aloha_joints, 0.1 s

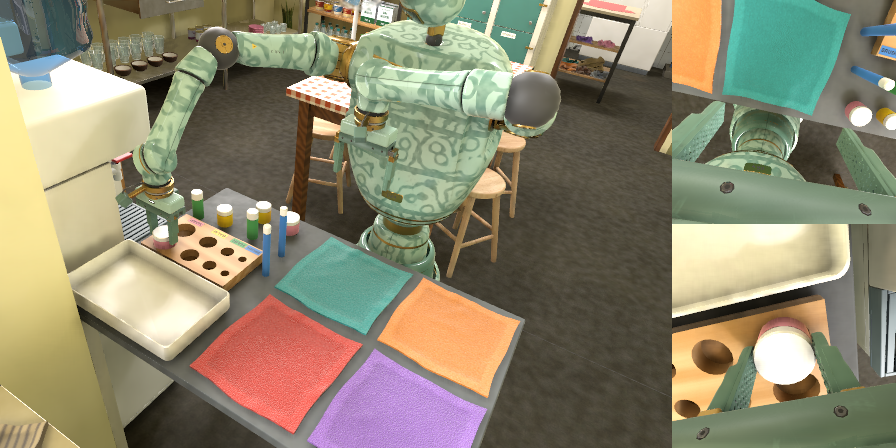R joints -67 144 21 69 149 -50 18, 554 -419 57, 1 0 -100, 0 -100 0, 53. L joints 123 11 -98 114 -98 93 -109, 348 -14 286, 0 0 -100, 0 -100 0, 110. Torso joints 286. Base. Camera 1211 352 816, -73 -35 -58, -50 86 11
[2.149, 0.186, -1.716, 1.985, -1.702, 1.620, -1.894, 1.00, -1.165, 2.516, 0.369, 1.198, 2.593, -0.870, 0.321, 0.48, 0.286, 0.000, 0.000, 0.000]

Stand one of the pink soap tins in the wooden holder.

[2.155, 0.185, -1.712, 1.989, -1.702, 1.623, -1.890, 1.00, -1.159, 2.493, 0.398, 1.214, 2.545, -0.881, 0.352, 0.45, 0.281, 0.000, 0.000, 0.000]
